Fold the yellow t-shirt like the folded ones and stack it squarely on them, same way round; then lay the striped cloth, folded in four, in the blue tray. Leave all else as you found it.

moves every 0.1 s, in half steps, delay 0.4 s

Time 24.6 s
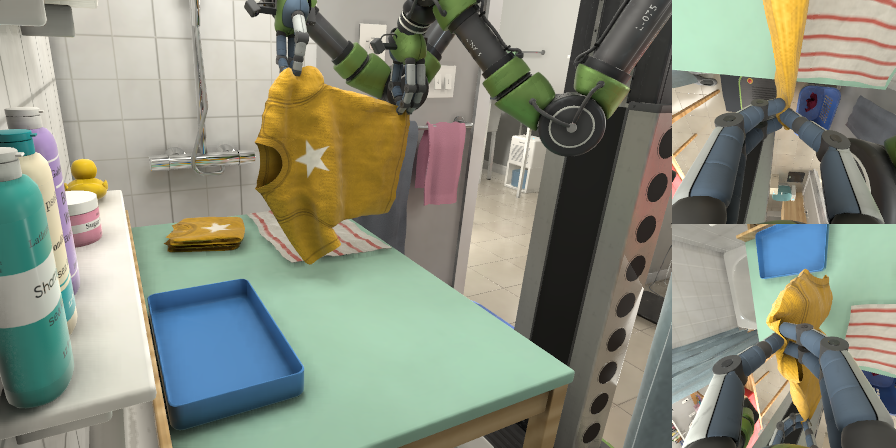C519 R485508471509585448460551576000t500492645i512504646m488504646e543518529 L539525495500600500458500591000t500504645i512493646m488493646e606526454

hold
hold
hold
hold
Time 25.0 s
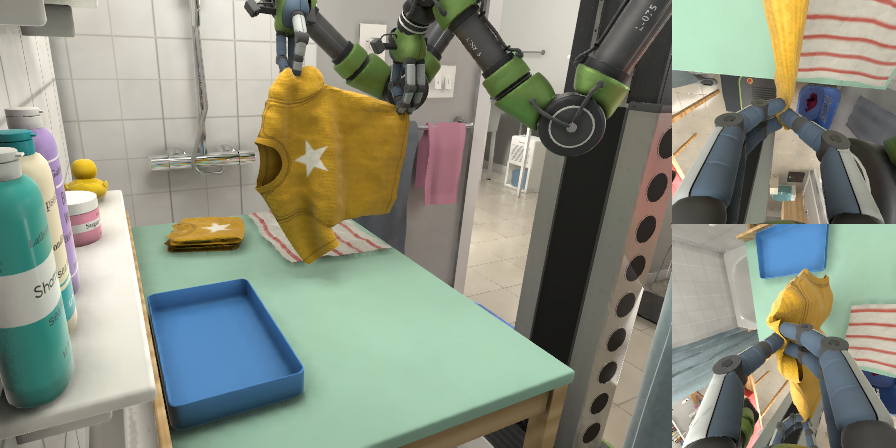C519 R485508471509585448460551576000t500492645i512504646m488504646e543518529 L539525495500600500458500591000t500504645i512493646m488493646e606526454

hold
hold
hold
hold
hold
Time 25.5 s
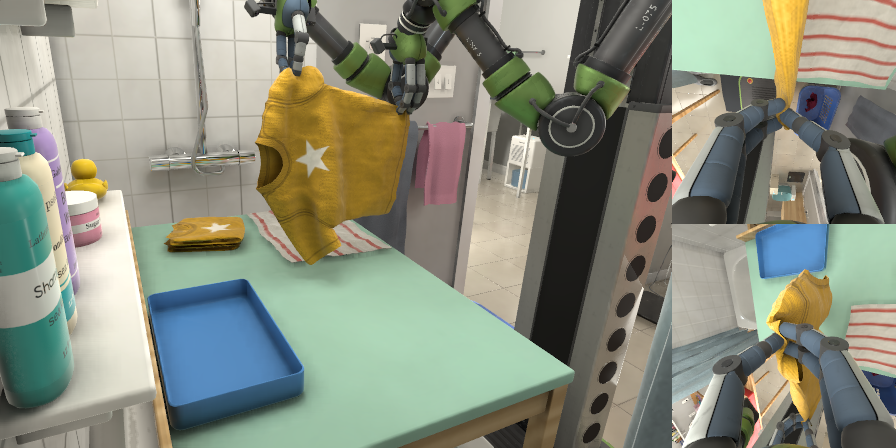C519 R485508471509585448460551576000t500492645i512504646m488504646e543518529 L539525495500600500458500591000t500504645i512493646m488493646e606526454

hold
hold
hold
hold
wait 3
